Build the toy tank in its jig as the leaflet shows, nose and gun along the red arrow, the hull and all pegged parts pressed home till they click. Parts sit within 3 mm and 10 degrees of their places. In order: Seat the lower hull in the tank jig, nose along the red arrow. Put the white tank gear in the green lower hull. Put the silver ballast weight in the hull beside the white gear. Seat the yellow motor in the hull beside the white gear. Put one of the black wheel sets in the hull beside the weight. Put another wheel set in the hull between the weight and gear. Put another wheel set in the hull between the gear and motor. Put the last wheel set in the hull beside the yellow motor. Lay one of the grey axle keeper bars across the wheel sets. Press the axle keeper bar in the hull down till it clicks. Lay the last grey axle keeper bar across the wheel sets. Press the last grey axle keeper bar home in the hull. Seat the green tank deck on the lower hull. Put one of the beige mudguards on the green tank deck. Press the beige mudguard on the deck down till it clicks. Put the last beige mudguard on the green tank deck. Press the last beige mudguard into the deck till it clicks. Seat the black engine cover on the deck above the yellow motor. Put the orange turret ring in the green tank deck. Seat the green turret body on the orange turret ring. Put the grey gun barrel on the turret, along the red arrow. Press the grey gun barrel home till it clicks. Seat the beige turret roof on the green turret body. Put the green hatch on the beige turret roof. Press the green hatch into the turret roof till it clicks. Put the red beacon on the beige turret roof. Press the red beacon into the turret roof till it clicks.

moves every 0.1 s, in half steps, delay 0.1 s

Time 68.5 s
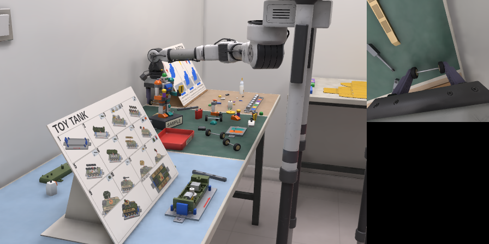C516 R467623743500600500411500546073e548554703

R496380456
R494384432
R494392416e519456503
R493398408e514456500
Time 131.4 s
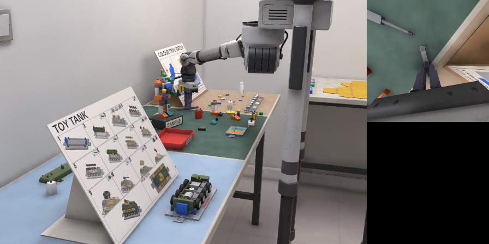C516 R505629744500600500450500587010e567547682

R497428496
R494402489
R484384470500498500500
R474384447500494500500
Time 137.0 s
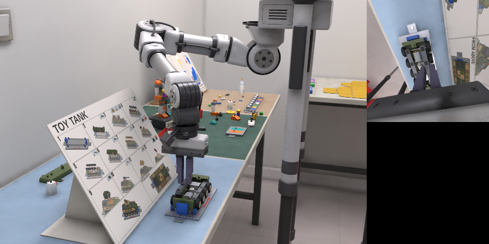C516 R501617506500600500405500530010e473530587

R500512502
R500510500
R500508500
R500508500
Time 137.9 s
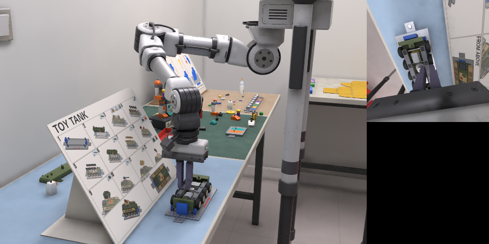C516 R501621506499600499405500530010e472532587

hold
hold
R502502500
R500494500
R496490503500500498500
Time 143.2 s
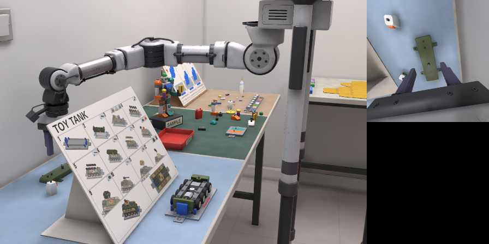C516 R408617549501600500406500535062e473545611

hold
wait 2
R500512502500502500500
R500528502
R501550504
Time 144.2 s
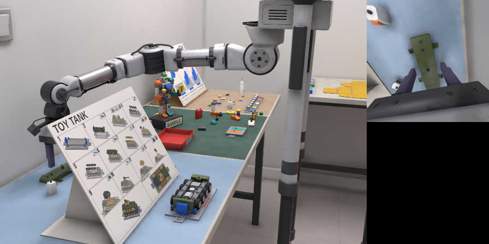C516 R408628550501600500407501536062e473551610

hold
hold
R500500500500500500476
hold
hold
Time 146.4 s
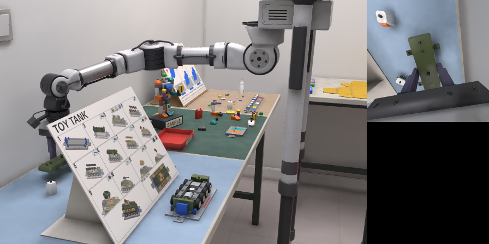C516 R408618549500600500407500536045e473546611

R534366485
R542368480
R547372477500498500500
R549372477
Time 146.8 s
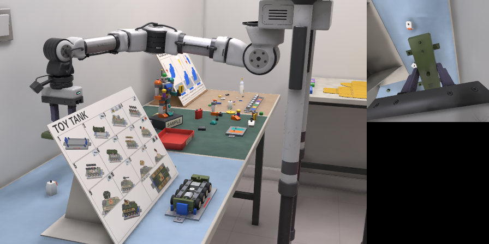C516 R414592547500600500407500536045e475532614

R555376474
R560380471500498498500
R575394463
R591412457
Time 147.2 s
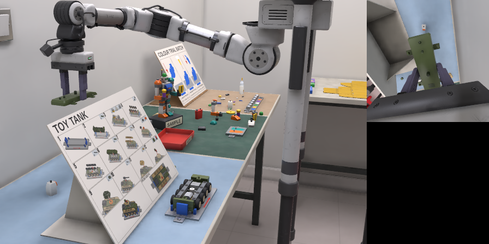C516 R425567542500600500406500535045e478519615

R608438448500498500500
R617464443
R623490440500496498500
R623512440
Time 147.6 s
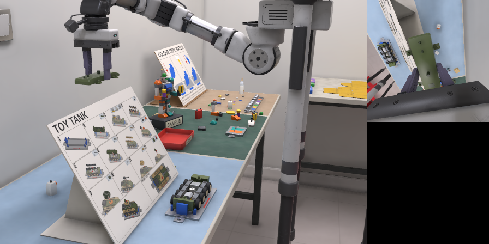C516 R445554532499600500406499534045e481510614

R615540443500498498500
R606564448500498500500
R589590457
R573608463e478542475
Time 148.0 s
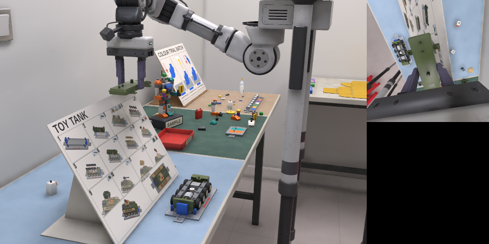C516 R468560521499600500405499532045e481509611

R560622469500498498500
R551628472
R545626477
R543620478
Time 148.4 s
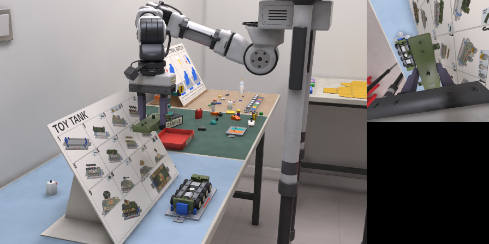C516 R481583515500600501405500531045e477517605

R538604482
R530584486
R521562491
R513546492
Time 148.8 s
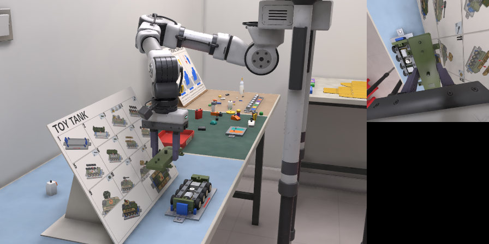C516 R489604511500600500405500531045e474526599

R506530497
R502516498
R500506500
hold
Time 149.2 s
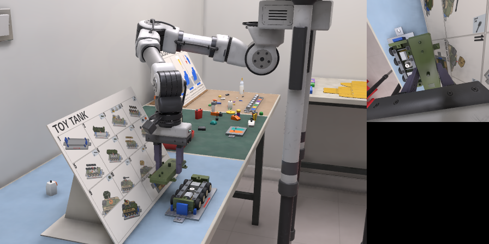C516 R491611510500600500405500531045e473530597

hold
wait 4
R512502496
R527502492
R548504485
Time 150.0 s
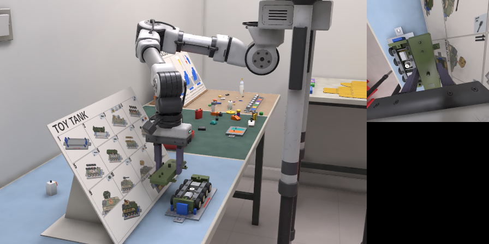C516 R491612510500600500405500531045e473530596

R562506481
R562508479
R552512482
R531518489
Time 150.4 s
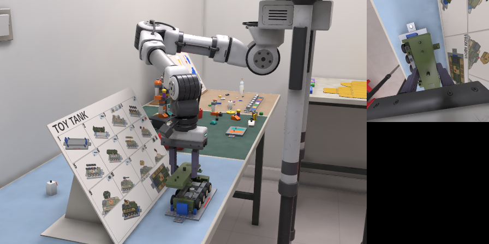C516 R502613507500600500405500531045e473530590

R514524496
R504522499500498500500
R500516500
R500510500
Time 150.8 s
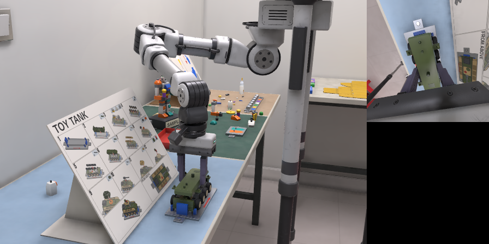C516 R506617506500600500405500530045e472532586

R500506500
R500508500
R500510500
hold
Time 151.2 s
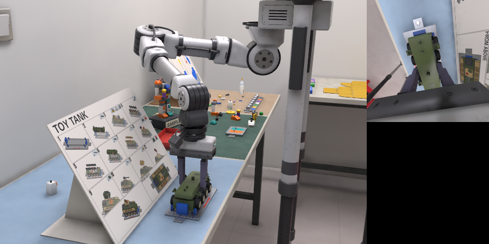C516 R507618506500600500405500530045e472533586

hold
hold
R498508500
R498512500
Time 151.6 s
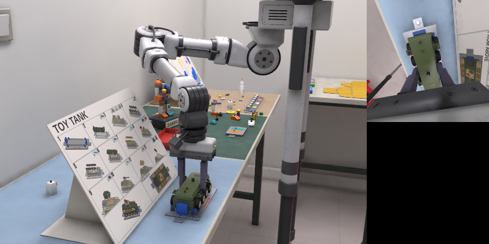C516 R507619506500600500405501530045e472534586

R498518500
R498522500
hold
hold
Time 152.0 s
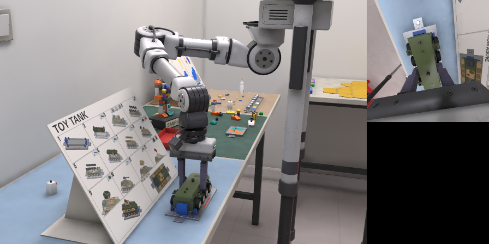C516 R507619505500600500405501530045e472534586

R498512502
R498500502
R498496500
hold
R500494500
hold
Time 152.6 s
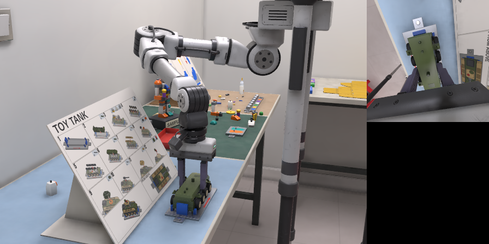C516 R506619505501600500405501530045e472534586

hold
R498496500502500500510
R498496500502500500509
hold
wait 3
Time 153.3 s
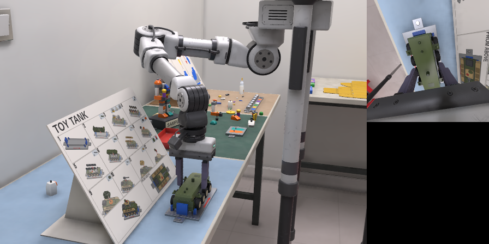C516 R506619505501600500405501530055e472534586

R502490502
R502474502
R499452506
R498432514
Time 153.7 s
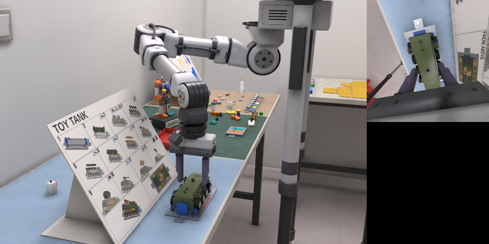C516 R506616506501600500405500530054e472532586

R491432538500500500479
R485452567
R476480598
R471498623
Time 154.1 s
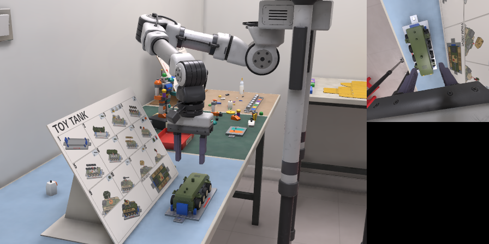C516 R504604515500600500405500530054e474525595

R467506638500498500500
R468508644
R466508644
R468508642
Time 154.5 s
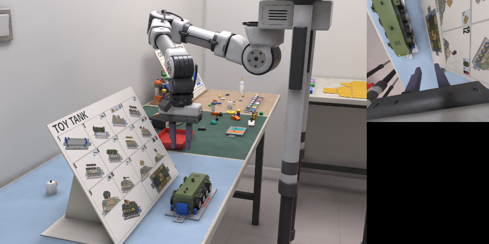C516 R498605542500600499404501529033e480523625

R468506642
R468506644502498500500
R466506644
R466508644
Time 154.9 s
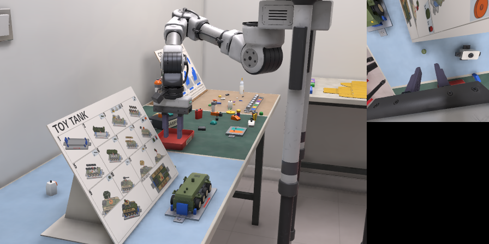C516 R491606570501600500404501528033e500522654

R468508644
R468508644
R466506642
R464506641502498502500
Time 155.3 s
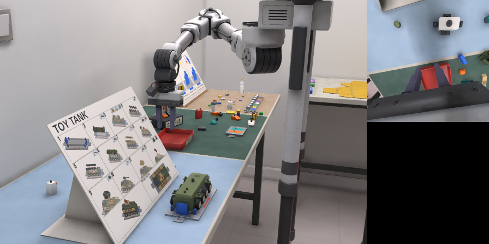C516 R485608598501600500404501528033e526522672

R459504639
R451504634
R438502630500498500500
R425502622
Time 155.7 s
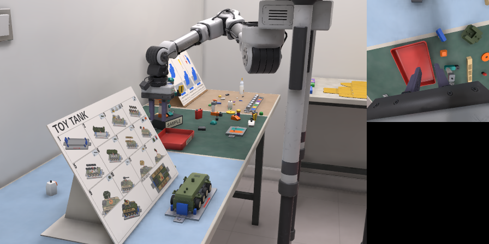C516 R476609625500600500404500528033e544523678

R416502615
R406500606
R410504594
R422510576
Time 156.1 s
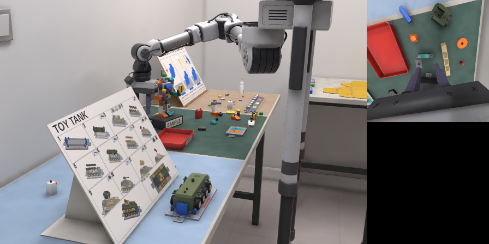C516 R458609648500600500404500527033e542527679

R443522555500498502500
R464532531
R482534513
R492524501
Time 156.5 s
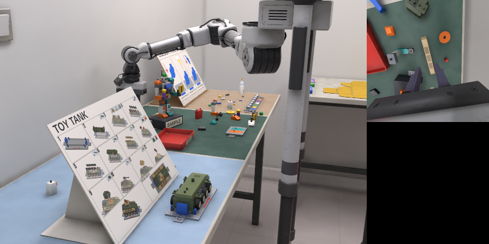C516 R449614658500600499404500526033e535532678

R498514498
hold
hold
hold
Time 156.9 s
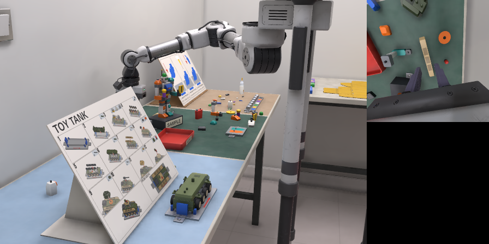C516 R448617658500600500403500526033e534534678

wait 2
R500512498
R497526496
R497544494500498500500
R497554494
R497550496
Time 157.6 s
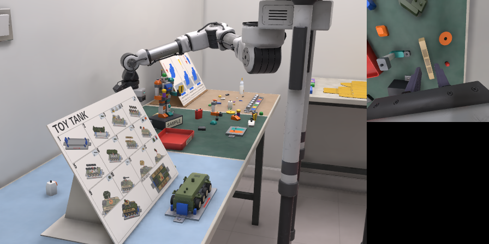C516 R448621658500600500403500526033e533537677

R498536498
R500518500
hold
hold
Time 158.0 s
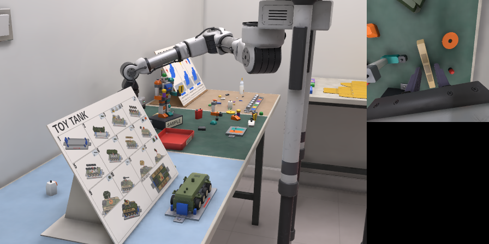C516 R447629657500600500403500525033e532541677

R500500500500500500481
hold
hold
hold
hold
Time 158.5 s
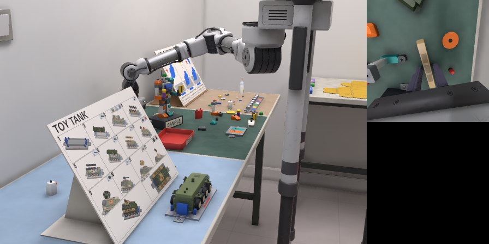C516 R448629657500600500403500525022e532541677

hold
hold
R500500500500500500497
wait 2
R500484500
R500462498
R503428495
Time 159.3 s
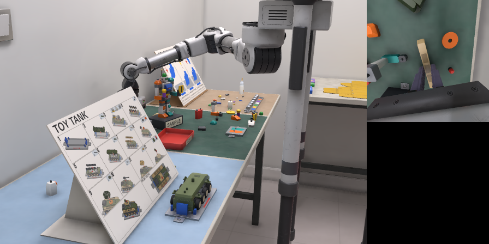C516 R447627657500600500403500525017e532541677

R508406487
R519402467500500498500
R534416439
R552438410
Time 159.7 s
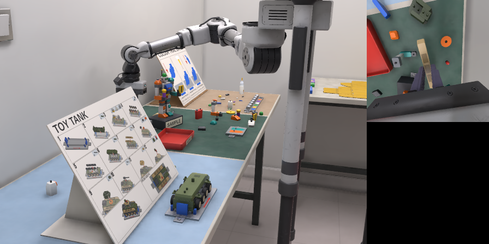C516 R450610653500600500403500525017e535531677

R563454390500500498500
R569464379500502498500e514466496
R571468377e503472493
R571468377497502496500
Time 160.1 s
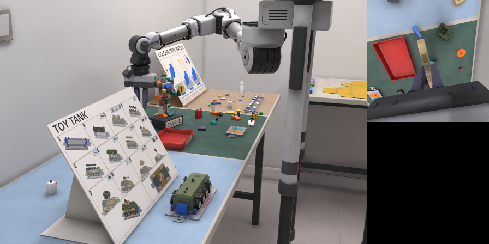C516 R463600631500600500403500526017e539522676

R571468377
R571468375e471482484
R571470373499502496500e456504488
R566476371e436506479
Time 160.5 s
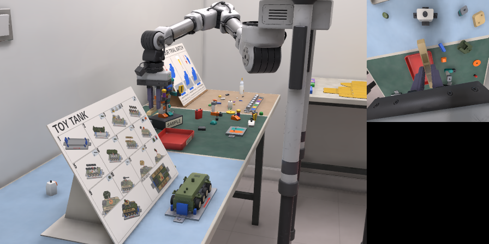C516 R477594607502600500404502527017e536517674

R558482366
R549494362498502498500
R542504359e375516433
R532516358497502496500e362532415
